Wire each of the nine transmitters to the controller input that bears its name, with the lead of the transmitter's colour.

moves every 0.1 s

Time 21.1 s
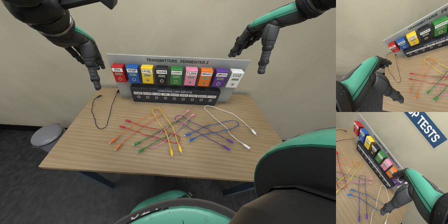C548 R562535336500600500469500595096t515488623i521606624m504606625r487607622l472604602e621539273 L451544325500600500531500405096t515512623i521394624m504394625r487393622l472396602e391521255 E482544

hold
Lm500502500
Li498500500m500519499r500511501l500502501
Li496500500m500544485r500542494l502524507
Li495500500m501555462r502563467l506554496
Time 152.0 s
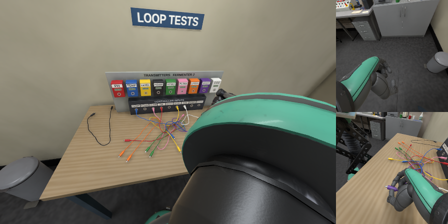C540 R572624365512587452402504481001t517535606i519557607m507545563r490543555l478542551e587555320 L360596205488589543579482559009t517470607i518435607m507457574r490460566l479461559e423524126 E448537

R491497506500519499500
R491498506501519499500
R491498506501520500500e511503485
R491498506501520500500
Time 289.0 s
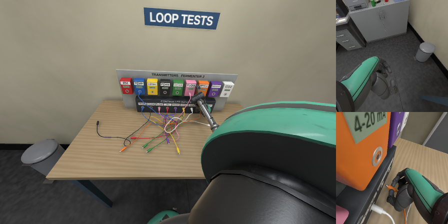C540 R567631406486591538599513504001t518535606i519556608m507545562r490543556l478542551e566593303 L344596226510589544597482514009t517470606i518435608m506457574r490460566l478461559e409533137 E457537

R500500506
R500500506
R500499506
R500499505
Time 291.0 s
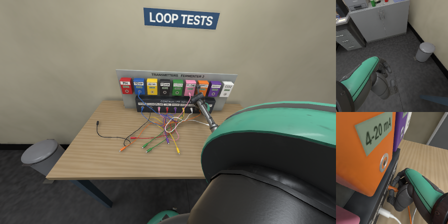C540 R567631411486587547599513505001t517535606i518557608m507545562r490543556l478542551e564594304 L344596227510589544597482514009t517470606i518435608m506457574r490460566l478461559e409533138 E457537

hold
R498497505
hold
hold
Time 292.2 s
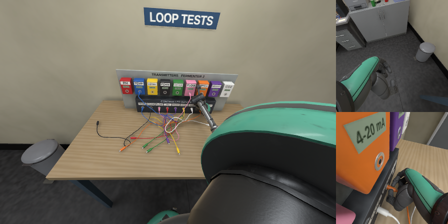C540 R567631409486587547599513506002t520535607i518557608m507545562r490543556l478542551e565595302 L344596226510589544597482514009t517470606i518435608m506457574r490460566l478461559e409533137 E457537

Rt499502499i501496497
Rm500500501
Rr500500501
Rt499501499i500497498
Rt500501500i500499500r500500499
Rt500499500i500501500m500500499r500500499
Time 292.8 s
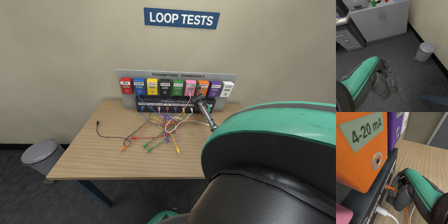C540 R567631409486587547599513506002t519534606i518557607m507545563r490543557l478541551e565595301 L344596226510589544597482514009t517470606i518435608m506457574r490460566l478461559e409533137 E457537

hold
Rt500497500i500502500
Rt500497500i499503500
Rt500495501i499506500m500499502r500499501l500499501
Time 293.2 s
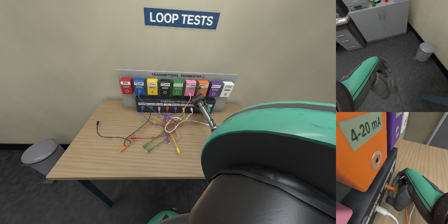C540 R567631409486587547599513506006t519532606i518559608m507545562r490543556l478541551e565595301 L344596226510589544597482514009t517470606i518435608m506457574r490460566l478461559e409533137 E457537

Rt499497500m500499506r500497503l500499504
Rr500498506l500499503
Rm499500506r500499504l501499506
R501498499t499500500m499500506r500500503
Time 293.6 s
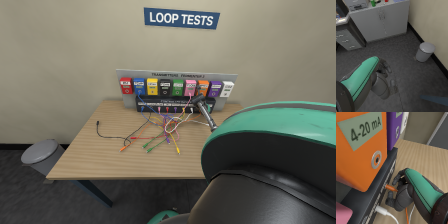C540 R567631409486587547599513506010t518529607i518564608m507544569r490540561l478540555e565595301 L344596226510589544597482514009t517470606i518435608m506457574r490460566l478461559e409533137 E457537

R501491492r500500502l501499504
R502484484500499500500r500500502l500500502e512502487
R502480476500493500500m500500502r500500502
R502480473500487499500t500499500i500501500r500500502l500500501
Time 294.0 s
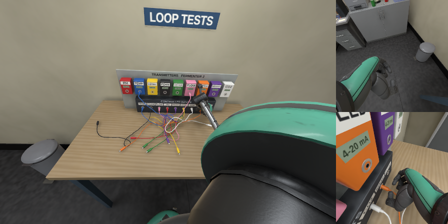C540 R567625403484587547599513509010t518529607i518565608m506544573r490540564l479539559e570596296 L344596226510589544597482514009t517470606i518435608m506457574r490460566l478461559e409533137 E457537

R502483474500483499500r500500502
R501486477501481499500r500500502
R499489479501480499500
R499491480500480499500
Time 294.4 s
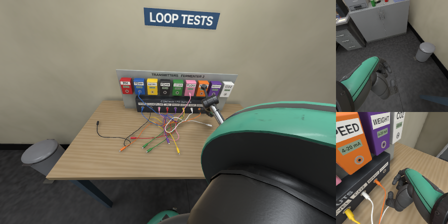C540 R567619393473587542593512535012t518528607i518566608m506544574r490540566l479539560e579596284 L344596226510589544597482514009t517470606i518435608m506457574r490460566l478461559e409533138 E457537

R498492481500481500500e519494476
R498493482501481500500
R498493483501481500500
R497493483501480499500
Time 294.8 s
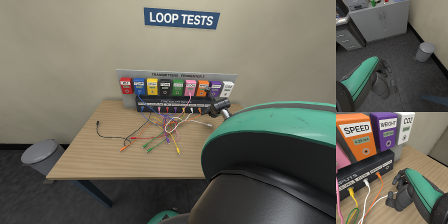C540 R566616385463587534580511559012t518528607i518566608m506544574r490540566l479539560e586594274 L344596226510589544597482514009t517470606i518435608m506457574r490460566l478461559e409533138 E457537

R496494484500480499500
R496495485500481500500
R496496486501481500500
R495496486501481500500
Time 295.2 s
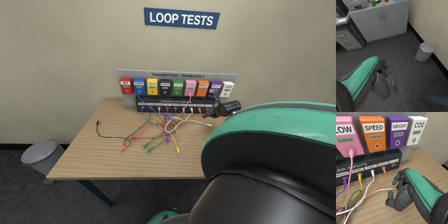C540 R564614378456587523560510579012t518528607i518566608m506544574r490540566l479539560e591590266 L344596226510589544597482514009t517470606i518435608m506457574r490460566l478461559e409533137 E457537

R495496486501480500500e514487488
R494497487501480500500
R494497487501481500500
R493498488500481500500
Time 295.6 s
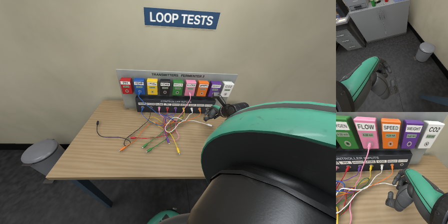C540 R562612373451587513539509592012t518528607i518566608m506544574r490540566l479539560e596585262 L344596226510589544597482514009t517470606i518435608m506457574r490460566l478461559e409533137 E457537

R493498488500481500500
R493498489501480500500
R492498489501480501500
R491499490501481501500
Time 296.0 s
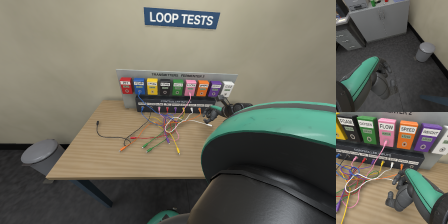C540 R559611367450586498508508599012t518528607i518566608m506544574r490540566l479539560e599582262 L344596226510589544597482514009t517470606i518435608m506457574r490460566l478461559e409533137 E457537

R491500490500481500500
R491500490500480500500
R491500490501480500500
R490500491501481501500
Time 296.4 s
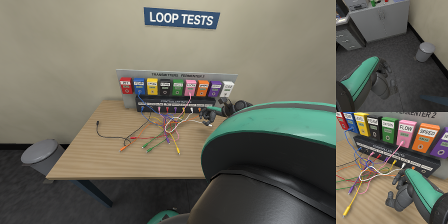C540 R555611362452586484480507598012t518528607i518566608m506544574r490540566l479539560e600580264 L344596226510589544597482514009t517470606i518435608m506457574r490460566l478461559e409533137 E457537

R489500491500481501500
R489500492500480500500
R489501492501481500500
R488501493501481501500
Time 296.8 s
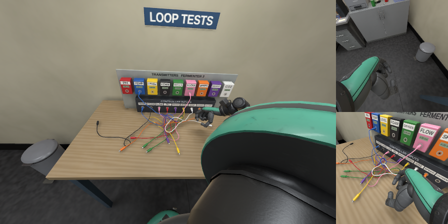C540 R550611358457586472454506588012t518528607i518566608m506544574r490540566l479539560e601579270 L344596226510589544597482514009t517470606i518435608m506457574r490460566l478461559e409533137 E457537

R487502493500481501500
R487502493500481501500
R487502493500481501500
R486502494500480500500
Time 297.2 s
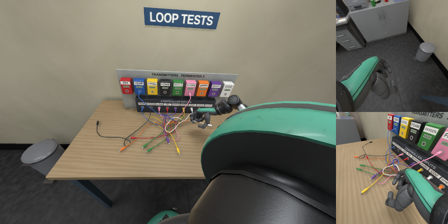C540 R545612355465586462431504572012t518528607i518566608m506544574r490540566l479539560e600578277 L344596226510589544597482514009t517470606i518435608m506457574r490460566l478461559e409533137 E457537

R485502494500480500500
R485503494500481501500e499493521
R485504495500481501500
R485504495501481501500
